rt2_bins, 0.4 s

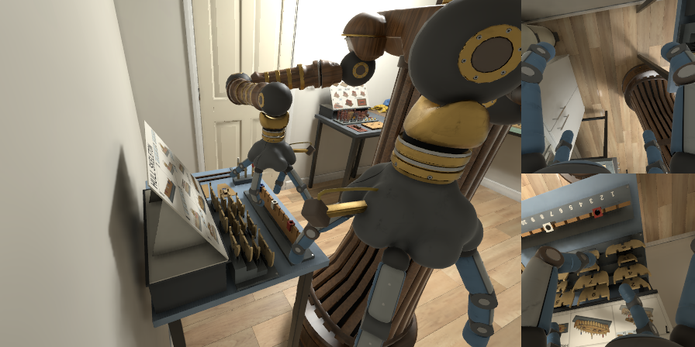R 532 -12 227, 0 0 -100, 87 50 0, 60, tips 0 -40 179, 146 0 157, 0 40 179, -146 0 157. L 580 411 357, 0 0 -100, 60 -80 0, 195, tips 0 110 179, 110 0 179, 0 -110 179, -110 0 179. Base. Camera 812 544 645, -36 -80 -49, -92 39 4

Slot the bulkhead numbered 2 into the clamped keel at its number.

0 132 128 130 127 127 124 181 128 130 128 128 128 128 128 125 128 128 128 128 128 128 128 128 128 128 0 128 128 128 128 128 128 128 128 128 128 128 128 128 128 128
